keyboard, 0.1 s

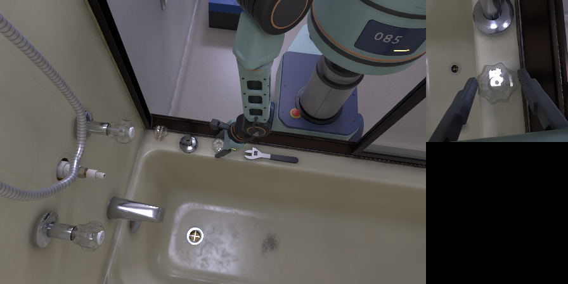R 17 962 403, -46 89 2, 6 0 100, 58. Camera 1373, 0 92 40, 100 0 0

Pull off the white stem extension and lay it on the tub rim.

> a1 r16 s2 i1 j1
